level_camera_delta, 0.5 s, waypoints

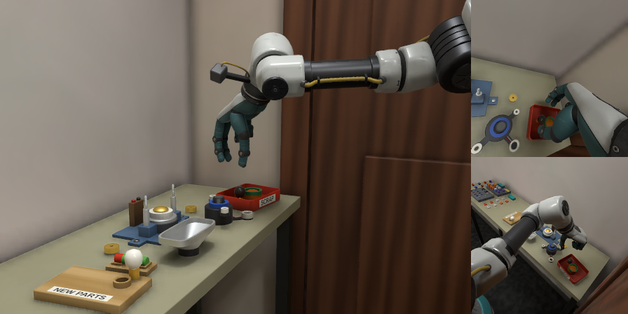R -4 176 946, 0 100 0, -55 0 84, 49, tips 15 15 124, 24 79 126, 6 79 125, -10 40 66, -22 39 59. Base. Camera 284, 0 18 98, 100 0 0

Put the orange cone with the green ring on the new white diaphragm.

R542548545500566500499t500500500i500500500m500500500r500500499l500500500 B500500500
